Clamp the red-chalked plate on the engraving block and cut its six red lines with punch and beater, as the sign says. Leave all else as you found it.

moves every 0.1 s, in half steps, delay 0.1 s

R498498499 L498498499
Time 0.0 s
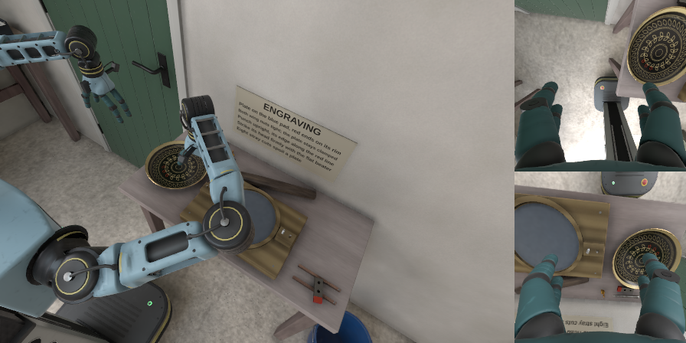C552 R478666378500600500410500543112t519434631i519566631m481566631r481434631e501622306 L396658425500600500590500457112t519566631i519434631m481434631r481566631e323616402

R498494499 L498494499
R498480499e500482503 L498480499e503482500
R498460499e500464503 L498462499e503464500
R497444497e499448502 L497444497e503450500
R498438496e497444503 L497438497e503446500
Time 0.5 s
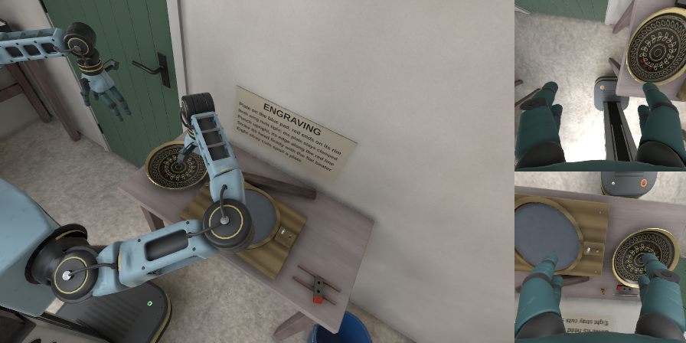C552 R478663378500600500410500543112t519434631i519566631m481566631r481434631e501619306 L396655425500600500590500457112t519566631i519434631m481434631r481566631e324613402

R500440497e497446503 L497440497e503446500
R498450499e500450503 L498450499e503450503
R498466499e500458503 L498466499e500460503
hold
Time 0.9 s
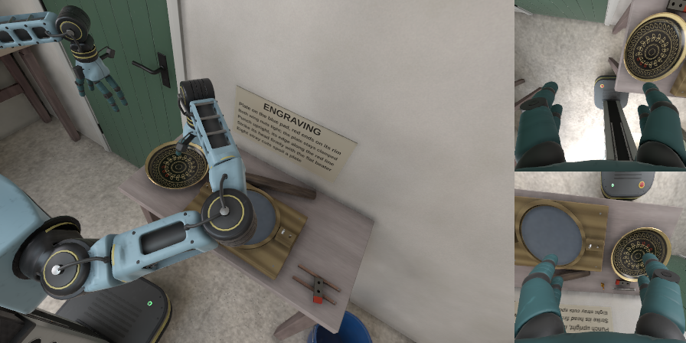C552 R478653378500600500410500543112t519434631i519566631m481566631r481434631e501610306 L396646425500600500590500457112t519566631i519434631m481434631r481566631e324604402

hold
hold
hold
R501498496500486500500t500507500i500493500m500493500r500507500 L503512500497500495500t500493500i500507500m500507500r500493500
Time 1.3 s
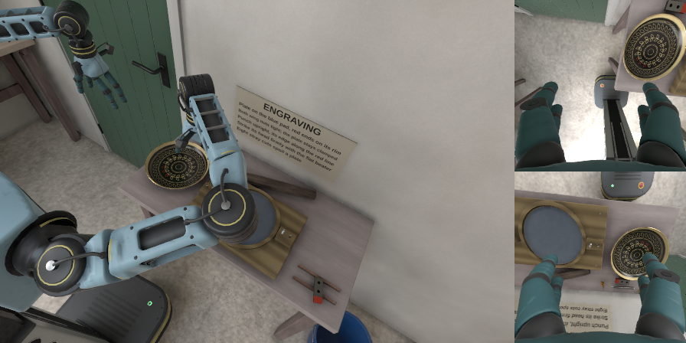C552 R478651378500600500410500543112t519434631i519566631m481566631r481434631e501607306 L396644425500600500590500457112t519566631i519434631m481434631r481566631e323601402

R506498492500470500500t500512500i500488500m500488500r500512500 L510532503494502488500t500488500i500512500m500512500r500488500
R514500486500442500500t500511500 L521568509486504476500t500488500i500512500m500512500r500488500
R521500481500416500500t500511499i500489499m500489499r500511499 L531602515479504465500t500489500i500511500m500511500r500489500
R526502474500396500500t500511500i500489500m500489500r500511500 L541632520474504456500t500489500i500511500m500511500r500489500
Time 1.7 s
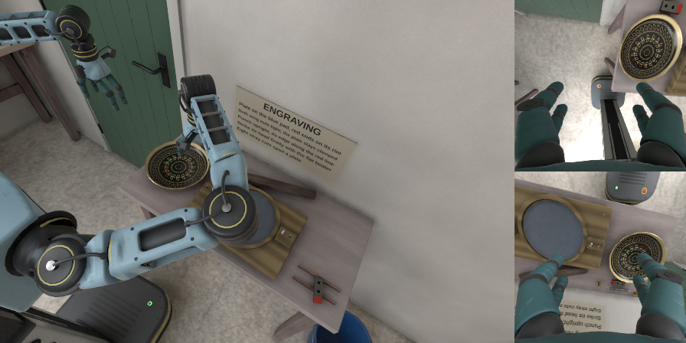C552 R479651377500600500404500528095t519445631i519556632m481556632r481444632e502608305 L398648426506600497590493456096t519555631i519444631m481444631r481556631e322604403

R527502473500386500500t500511500i500489500m500489500r500511500 L546650522472506449500t500489500i500511500m500511500r500489500
R528502471501382498500t500512500i500488500m500488500r500512500 L551660523471506443500t500489500i500511500m500511500r500489500
R529500470501380498500t500512500i500489500m500489500r500511500 L551662523472504442500t500489500i500511500m500511500r500489500e501616506
R529500470500380500500t500512500i500489500m500489500r500511500 L548656523474504443500t500489500i500511500m500511500r500489500e516616500
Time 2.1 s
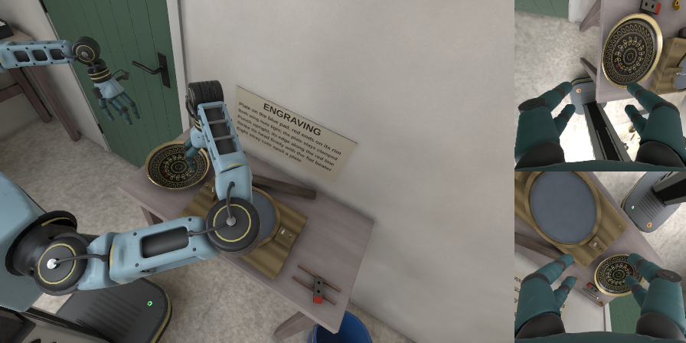C552 R484652373500600500406500467070t519458631i519544631m481544631r481456631e503611300 L406672429531593480582463457071t519543631i519456631m481456631r481545631e320620406

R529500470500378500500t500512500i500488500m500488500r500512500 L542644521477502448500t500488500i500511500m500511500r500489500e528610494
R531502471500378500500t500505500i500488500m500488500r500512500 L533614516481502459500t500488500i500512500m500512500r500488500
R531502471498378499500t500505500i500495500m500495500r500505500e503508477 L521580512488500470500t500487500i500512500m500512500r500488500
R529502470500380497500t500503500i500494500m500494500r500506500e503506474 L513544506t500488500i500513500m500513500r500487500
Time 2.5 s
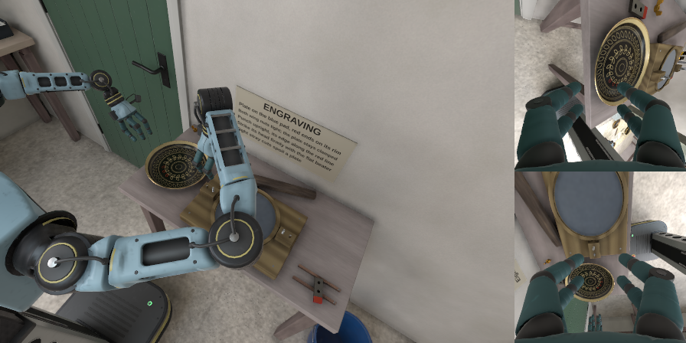C552 R489652369500600500449500414044t519471631i519531631m481531631r481469631e505613295 L414695432555576466566435462045t519529631i519468632m481468632r481532632e323638406

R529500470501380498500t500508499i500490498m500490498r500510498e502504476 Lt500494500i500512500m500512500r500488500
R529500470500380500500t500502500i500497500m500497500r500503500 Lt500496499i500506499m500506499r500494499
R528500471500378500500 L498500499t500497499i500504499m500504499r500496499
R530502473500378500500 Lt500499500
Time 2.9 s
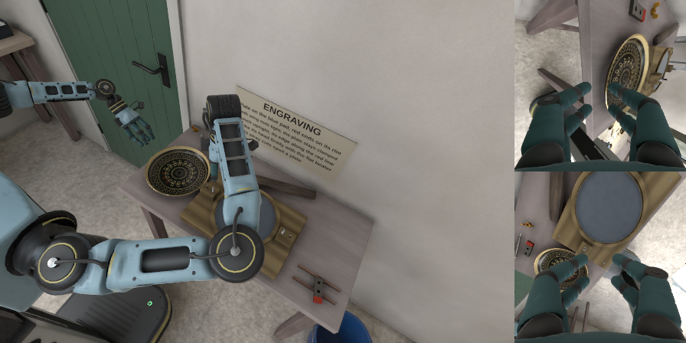C552 R494653364500600500515500401030t519477631i519523631m481523631r481477631e505615290 L416701433561571465561430464021t519518631i519481632m481481632r481519631e325643405

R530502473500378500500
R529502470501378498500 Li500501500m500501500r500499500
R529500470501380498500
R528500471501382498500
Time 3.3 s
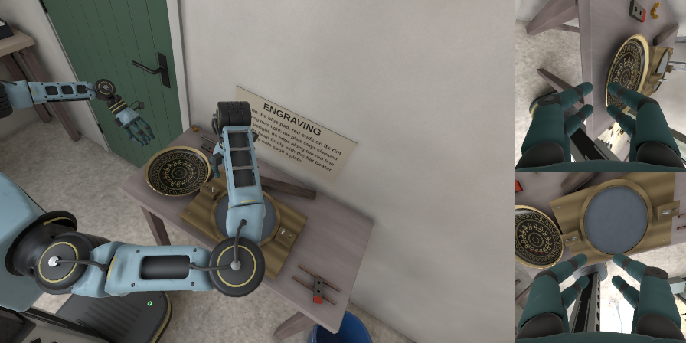C552 R500653360500600500576500434034t519475631i519525631m481525631r481475631e505617285 L416701433561571465561430464019t519517631i519482631m481482631r481518631e325643405

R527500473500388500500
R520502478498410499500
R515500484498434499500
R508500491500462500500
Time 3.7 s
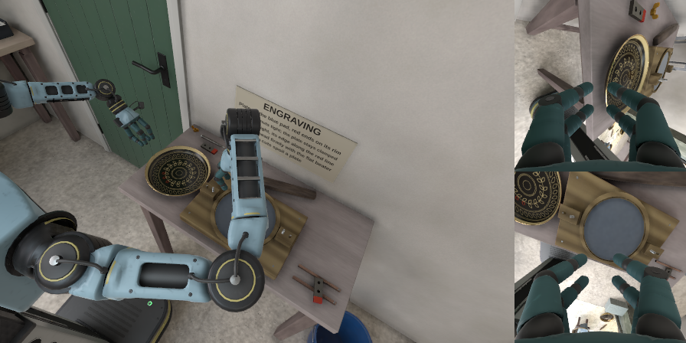C552 R505653355500600500600500492034t519475631i519525631m481525631r481475631e505619281 L416701433561571465561430464018t519517631i519483631m481483631r481517631e325643405

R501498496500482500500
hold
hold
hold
